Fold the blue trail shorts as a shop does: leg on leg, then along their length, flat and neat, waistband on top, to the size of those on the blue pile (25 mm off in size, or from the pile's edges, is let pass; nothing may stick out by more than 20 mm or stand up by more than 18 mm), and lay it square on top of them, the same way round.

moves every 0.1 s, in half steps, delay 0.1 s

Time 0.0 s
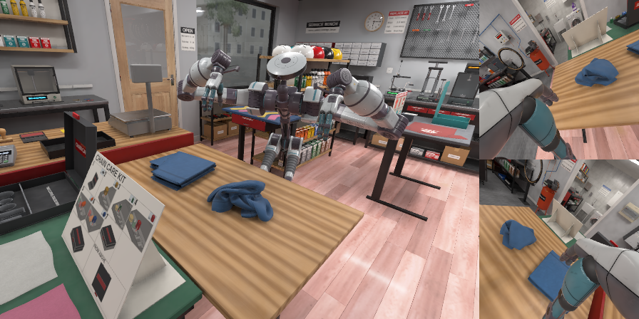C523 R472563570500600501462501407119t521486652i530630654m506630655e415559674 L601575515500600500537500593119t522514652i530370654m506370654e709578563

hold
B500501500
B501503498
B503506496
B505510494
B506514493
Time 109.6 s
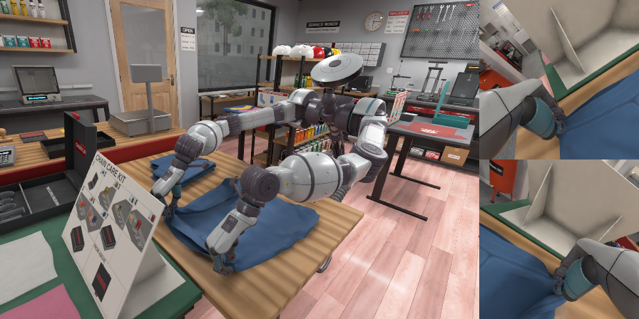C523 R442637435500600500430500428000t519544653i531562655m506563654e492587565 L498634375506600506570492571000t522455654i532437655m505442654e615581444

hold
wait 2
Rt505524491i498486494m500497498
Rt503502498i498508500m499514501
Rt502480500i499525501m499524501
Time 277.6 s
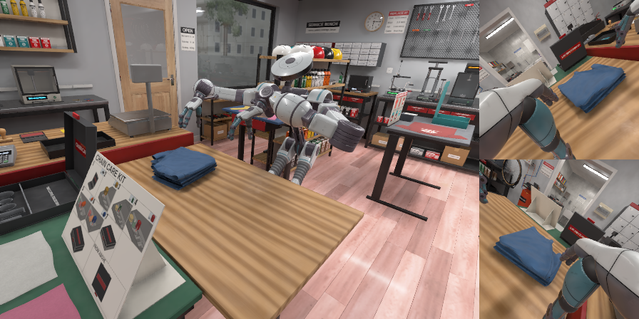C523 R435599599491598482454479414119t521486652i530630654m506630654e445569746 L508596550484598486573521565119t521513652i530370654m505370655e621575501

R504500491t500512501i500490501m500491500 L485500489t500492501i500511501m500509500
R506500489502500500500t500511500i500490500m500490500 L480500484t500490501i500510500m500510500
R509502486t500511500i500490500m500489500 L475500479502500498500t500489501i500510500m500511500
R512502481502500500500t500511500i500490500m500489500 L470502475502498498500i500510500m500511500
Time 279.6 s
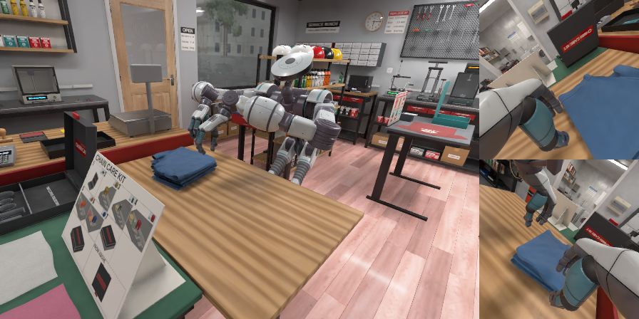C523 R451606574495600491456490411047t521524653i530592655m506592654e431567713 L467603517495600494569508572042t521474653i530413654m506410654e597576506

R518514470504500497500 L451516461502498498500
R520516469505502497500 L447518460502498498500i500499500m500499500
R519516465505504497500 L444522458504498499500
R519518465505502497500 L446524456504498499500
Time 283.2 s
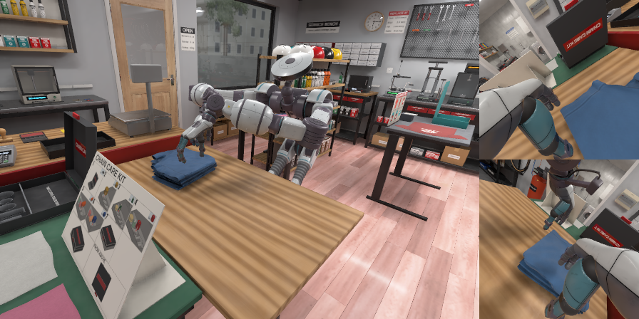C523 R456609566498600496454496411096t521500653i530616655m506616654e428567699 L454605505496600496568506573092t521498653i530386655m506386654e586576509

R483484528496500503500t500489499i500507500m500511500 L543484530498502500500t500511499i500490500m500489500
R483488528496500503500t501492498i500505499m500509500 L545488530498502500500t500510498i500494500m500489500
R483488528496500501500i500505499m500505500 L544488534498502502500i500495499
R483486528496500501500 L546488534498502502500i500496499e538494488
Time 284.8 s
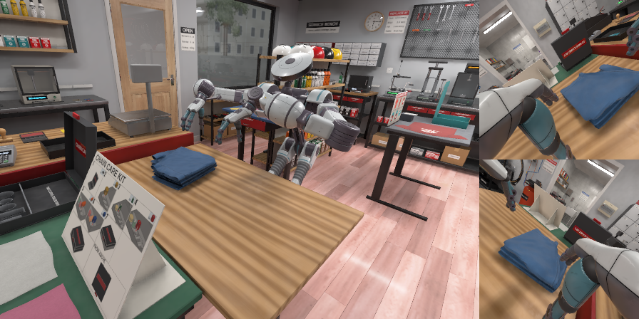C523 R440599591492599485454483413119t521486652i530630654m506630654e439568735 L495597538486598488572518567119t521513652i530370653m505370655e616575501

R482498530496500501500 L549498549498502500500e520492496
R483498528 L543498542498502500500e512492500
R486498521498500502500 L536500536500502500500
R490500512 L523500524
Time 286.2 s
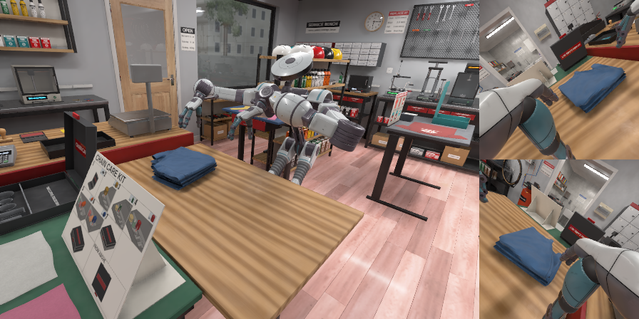C523 R435599599490598482454480414119t521486652i530630654m506630654e445569746 L508596550484598486573521566119t521513652i530370653m505370655e621574501

hold
hold
hold
hold
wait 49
done
